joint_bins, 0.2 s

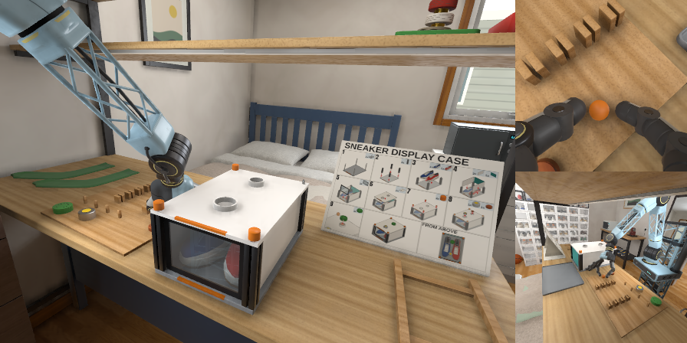R joints -20 16 -16 125 67 36 -20, 645 189 32, 30 50 -81, 87 -50 1, 31, tips 0 -28 175, 30 125 156, 0 26 178, -30 123 159. Torso joints 272. Base. Camera 240 -482 421, 73 61 -31, 65 -76 6

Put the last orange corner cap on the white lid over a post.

128 128 128 128 128 128 128 14 128 137 129 128 128 128 128 124 128 128 128 128 128 128 128 128
